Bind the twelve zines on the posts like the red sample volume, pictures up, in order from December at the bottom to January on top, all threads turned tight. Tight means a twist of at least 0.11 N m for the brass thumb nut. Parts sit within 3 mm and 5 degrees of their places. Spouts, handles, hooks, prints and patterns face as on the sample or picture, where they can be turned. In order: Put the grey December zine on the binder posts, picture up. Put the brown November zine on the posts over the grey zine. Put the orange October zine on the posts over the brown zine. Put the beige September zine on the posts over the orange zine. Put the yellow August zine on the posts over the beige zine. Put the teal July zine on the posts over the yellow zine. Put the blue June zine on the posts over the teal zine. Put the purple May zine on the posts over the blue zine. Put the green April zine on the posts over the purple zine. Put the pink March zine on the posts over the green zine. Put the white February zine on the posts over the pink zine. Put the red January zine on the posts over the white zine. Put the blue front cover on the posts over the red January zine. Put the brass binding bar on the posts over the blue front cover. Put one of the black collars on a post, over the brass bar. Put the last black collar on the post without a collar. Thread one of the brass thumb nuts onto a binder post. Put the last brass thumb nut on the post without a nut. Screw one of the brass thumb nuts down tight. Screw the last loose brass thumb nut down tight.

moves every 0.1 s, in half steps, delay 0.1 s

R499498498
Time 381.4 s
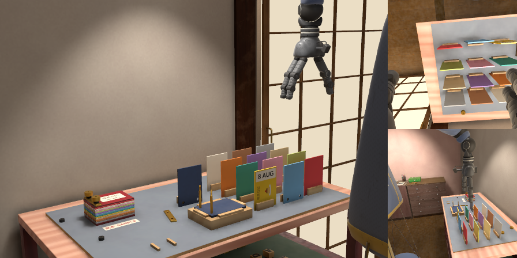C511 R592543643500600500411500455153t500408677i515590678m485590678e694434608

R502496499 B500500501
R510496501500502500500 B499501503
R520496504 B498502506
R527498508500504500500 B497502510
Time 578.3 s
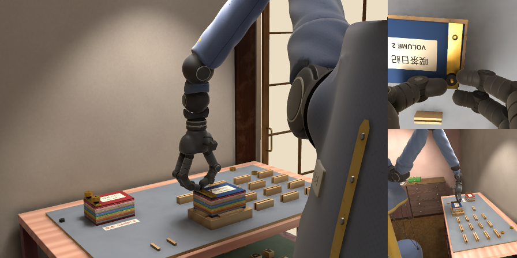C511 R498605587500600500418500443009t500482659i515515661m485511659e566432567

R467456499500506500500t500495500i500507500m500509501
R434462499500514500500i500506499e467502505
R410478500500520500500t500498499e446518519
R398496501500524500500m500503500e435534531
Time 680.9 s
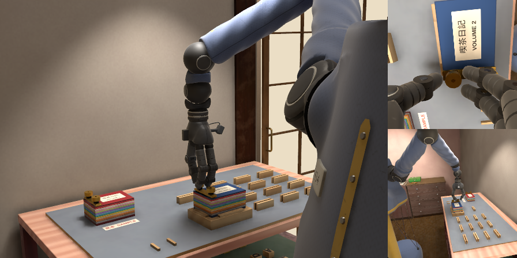C511 R499599585500600500566500425028t500474677i515524678m485524678e592454579

R499496496500398500500
R501498496500398500500e486492498
R499498496499398502500
R501498496499398502500
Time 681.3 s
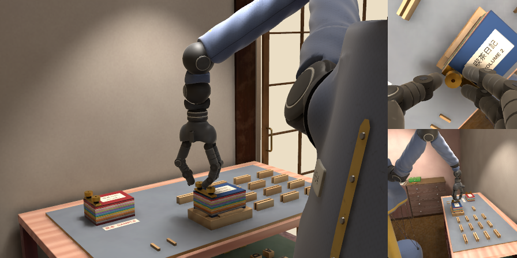C511 R499599585500600500598500481028t500474677i515524678m485524678e590451578

R503498497502398501500
R502498494502398501500
R502498494500398500500
R501498496499400502500
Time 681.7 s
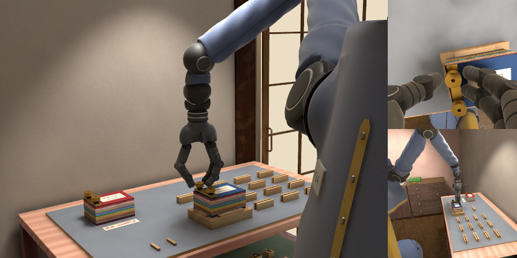C511 R499600585500600500585500552028t500474677i515524678m485524678e587446575

R502498499499402502500
R503498497500402500500t500505500i500496500m500496500
R503498497500402500500t500506500i500495500m500495500
R503498497500404500500t500506500i500495500m500495500e488492497
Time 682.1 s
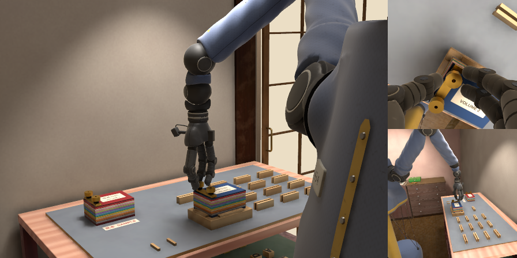C511 R500600584500600500530500595022t500477677i515522678m485522678e584442573

R505498497500430500500t500501500i500499500m500499500
Rt500504498i500497499m500497499
R501498498499522502500t500509497i500494498m500494498
R498496499499566502500i500493498m500493498
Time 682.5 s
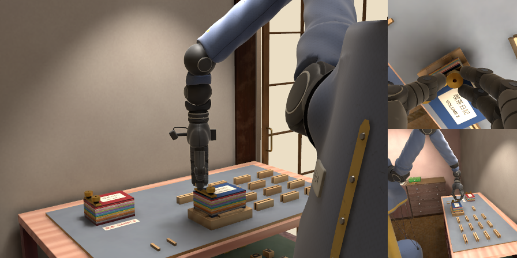C511 R500600584500600500506500600015t500481676i515519678m485518678e583442573

R500496500500590500500t500506498i500495498m500496499
R500496500501598498500t500506498i500495499
R500498500500600500500t500507497i500495498
R500498500500600500500m500497499
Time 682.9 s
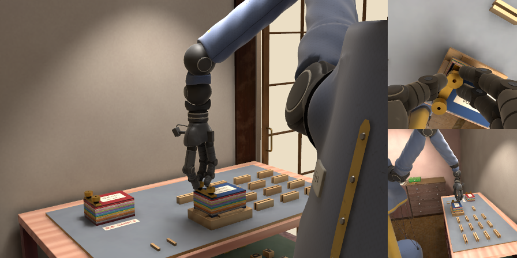C511 R499600584500600500568500573014t500481676i515518678m485517677e586446575

R500496500500600500500t500508497i500494498m500496499
R502496501501602498500
R502496501501602498500
R502496501500602500500i500495499m500497499
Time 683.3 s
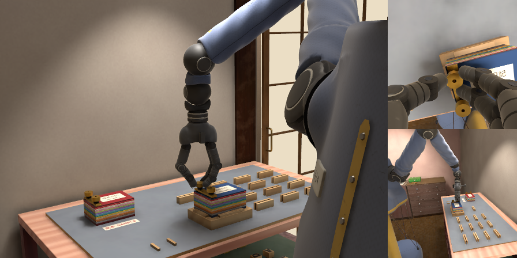C511 R499600585500600500600500509014t500482676i515518678m485516677e589449577

R502496501500602500500t500507498
R502496501500602500500
R504498499500602500500e512528516
R504498499500604500500t500506498i500496498m500498499
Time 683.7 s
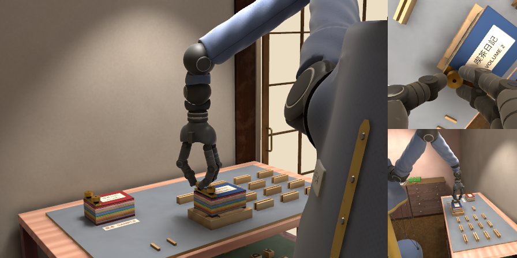C511 R499600585500600500579500439014t500481677i515518678m485516677e592454579

R504498499500602500500t500505498i500497499
R504496499499602498500m500499499
R505496497498600499500
R503498497500598500500
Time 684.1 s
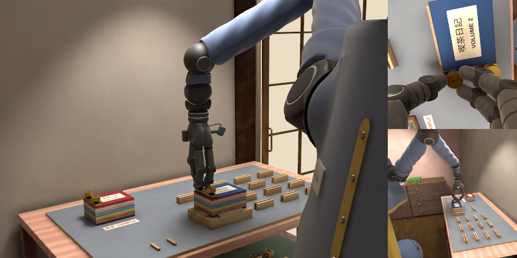C511 R500600586500600500517500402014t500481676i515519678m485517677e594457581

R503496497500598500500m500497499
R503496497498598499500t500506498i500496498e507526511
R503498497498598499500
R503498497500598500500
